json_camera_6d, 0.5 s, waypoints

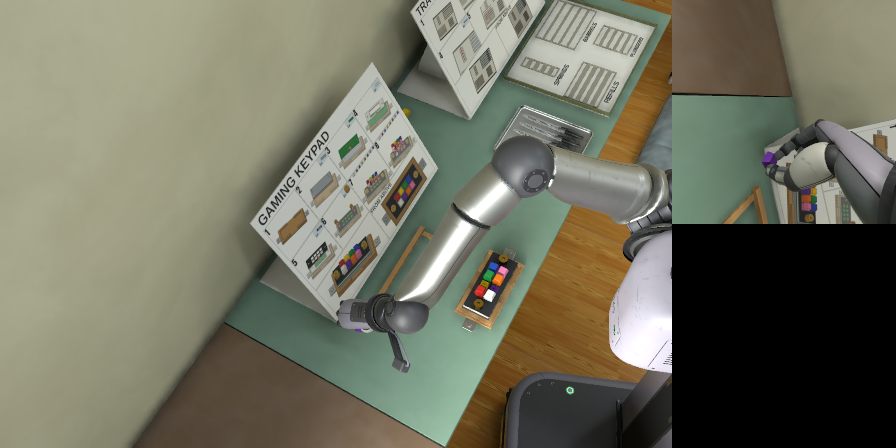R 42 185 1340, 14 23 96, -98 -10 17, 4, tips 13 27 104, 13 48 106, 6 38 53, -9 35 47. Base. Camera 1312, -10 -52 -85
{"arm": {"position": [0.042, 0.185, 1.340], "rotation": [-0.135, 0.967, -0.215, -0.980, -0.098, 0.172], "gripper": 0.004, "thumb": [0.013, 0.027, 0.104], "index": [0.013, 0.048, 0.106], "middle": [0.006, 0.038, 0.053], "ring": [-0.009, 0.035, 0.047]}, "base": [0.000, 0.000, 0.000]}

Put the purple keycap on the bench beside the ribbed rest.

{"arm": {"position": [0.179, 0.185, 1.338], "rotation": [-0.432, 0.892, -0.132, -0.869, -0.372, 0.327], "gripper": 0.000, "thumb": [0.014, 0.036, 0.102], "index": [0.014, 0.041, 0.102], "middle": [0.006, 0.038, 0.053], "ring": [-0.009, 0.035, 0.047]}, "base": [0.000, 0.000, 0.001]}
